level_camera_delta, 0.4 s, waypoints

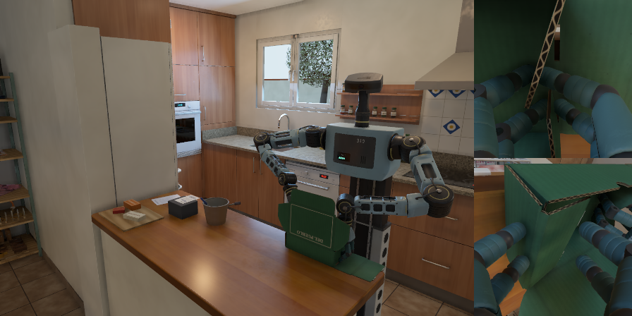R 285 606 1306, 22 71 -67, 73 -57 -37, 47, tips 18 -32 131, 19 31 131, -19 31 131, -19 -32 131. L 406 671 1136, -1 100 0, 70 1 -72, 0, tips 19 -7 123, 19 -22 129, -19 -8 128, -19 7 129. Base. Camera 1627, 0 23 97, 100 1 0

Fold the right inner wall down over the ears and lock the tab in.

R497510496515508515494t500501499i500495500m500495500r500499500 L499507499499500499500t500494496i500505499m500504499r500495498 B500500500
